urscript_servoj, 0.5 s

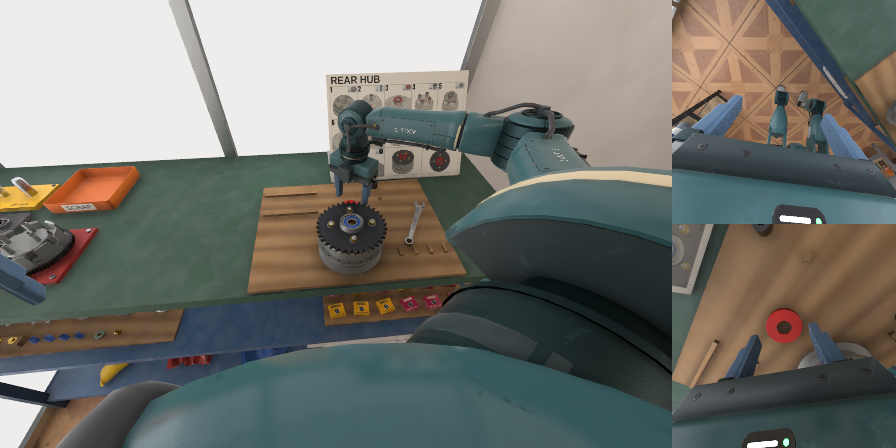R joints 72 65 -79 91 -97 85 -83, 469 -396 54, 0 0 -100, -95 -30 0, 67. L joints 105 48 -81 116 -72 103 -109, 378 177 261, 0 0 -100, 0 -100 0, 110. Torso joints 411. Base. Head -38 47. Camera 92 -49 489, 54 -42 -73, -61 -79 0
servoj([1.2536, 1.1419, -1.3800, 1.5804, -1.7009, 1.4758, -1.4475]) # right
rq_move(99) # right
servoj([1.8272, 0.8351, -1.4157, 2.0242, -1.2582, 1.7991, -1.9010]) # left
rq_move(0) # left
set_torso([0.411])
set_base([0.000, 0.000, 0.0000])
set_head([-0.6620, 0.8136])

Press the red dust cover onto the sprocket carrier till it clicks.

servoj([1.2317, 1.1384, -1.3867, 1.5723, -1.7107, 1.4485, -1.4470]) # right
set_head([-0.6593, 0.8132])
